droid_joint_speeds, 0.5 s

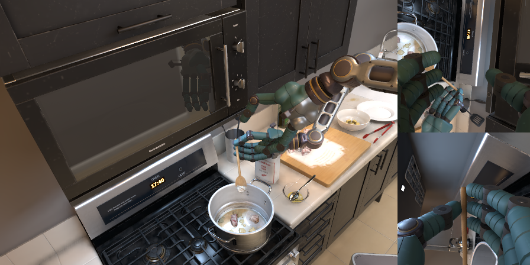R joints 40 69 47 103 -12 -58 108, 1000 -200 298, 100 2 -9, -8 -24 -97, 6, tips 0 -18 231, 37 16 234, 0 17 234, -37 16 234. L joints 21 36 56 91 101 -45 28, 925 59 569, 73 -16 -67, 55 -44 71, 83, tips 0 57 232, 37 -55 234, 0 -54 234, -37 -55 235. Torso joints 277. Camera 944 902 1164, 18 -80 -57, -98 -14 -11

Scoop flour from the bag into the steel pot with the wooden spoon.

[-0.30, -0.04, -0.22, -0.07, 0.02, -0.14, -0.47, 1.00, 0.000, 0.000, 0.000, 0.000, 0.000, 0.000, 0.000, 0.000, 0.000, 0.000, 0.000, 0.000, 0.00, 0.00, 0.00, 0.00, 0.00, 0.00, 0.00, 0.58, 0.000, 0.000, 0.000, 0.000, 0.000, 0.000, 0.000, 0.000, 0.000, 0.000, 0.000, 0.000, 0.001]
